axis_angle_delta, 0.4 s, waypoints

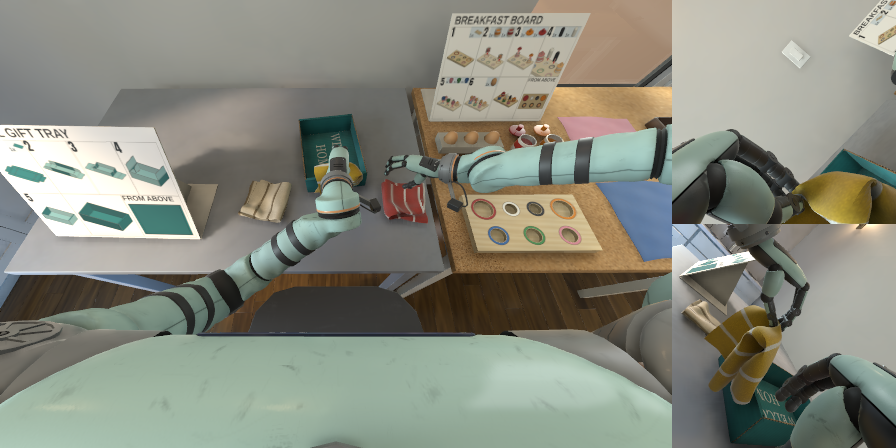R 454 -162 925, 21 36 -91, 46 79 41, 47, tips 13 9 105, 18 69 106, 3 69 106. L 470 -10 965, 59 3 -81, -81 -4 -59, 0, tips 13 -35 103, 18 -47 105, 3 -46 104. Base. Head 0 60. Camera 93 -2 1403, 43 0 -90, 0 -100 0

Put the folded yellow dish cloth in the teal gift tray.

right position: 0.6 0.2 -0.4; rotation: -0.09 1.00 0.04 0.3; index: 0.0 0.0 0.0; middle: 0.0 0.0 0.0
left position: 0.8 0.0 -0.4; rotation: -0.34 -0.94 0.03 0.2; thumb: 0.4 -2.8 -1.6; index: -0.2 2.1 -1.0; middle: 0.1 0.9 -0.4
